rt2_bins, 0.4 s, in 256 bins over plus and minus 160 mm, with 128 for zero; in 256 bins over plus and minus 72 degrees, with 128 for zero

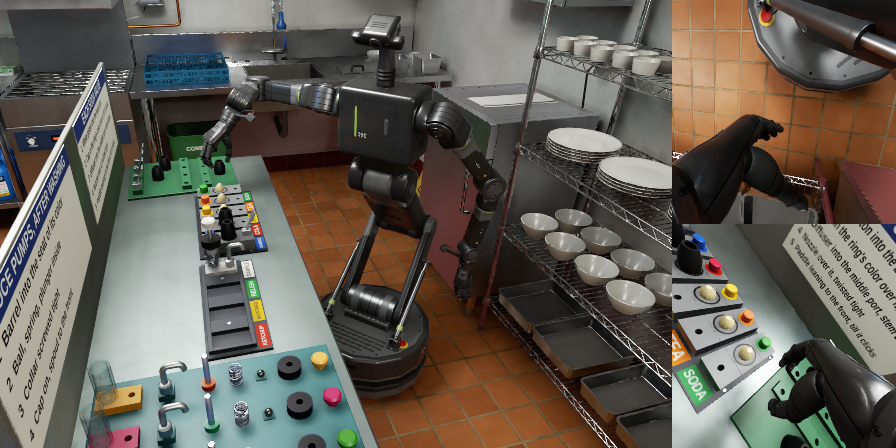R 360 -448 1014, -3 -5 -100, 94 -33 -1, 51, tips 14 14 124, 23 80 126, 7 80 126, -10 40 66, -21 39 60. L -223 320 428, -73 0 -68, -68 0 73, 96, tips 15 12 123, 21 -106 124, 4 -106 125, -13 -107 122, -28 -104 102. Base. Camera 1556 710 1705, -75 -43 -50, -51 86 2

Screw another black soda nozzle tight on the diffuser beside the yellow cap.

0 77 79 120 131 126 156 119 128 128 128 128 128 128 128 128 128 128 128 128 128 128 128 128 128 128 128 128 128 0 128 128 128 128 128 128 128 128 128 128 128 128 128 128 128 128 128 128
